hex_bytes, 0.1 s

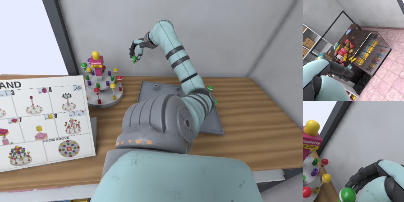R -48 346 643, -25 97 2, -57 -17 80, 21, tips 13 23 104, 20 56 105, 6 57 105. L -405 107 -339, -1 100 0, 100 1 -9, 81, tips 13 10 103, 18 -89 104, 3 -90 105. Base. Head -85 44. Camera 563, 6 69 72, 100 -9 0

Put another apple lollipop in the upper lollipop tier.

8A18D381A836827722ED3800800800800800800800800800800800800800800800000800800800800800800800800800800800800800800
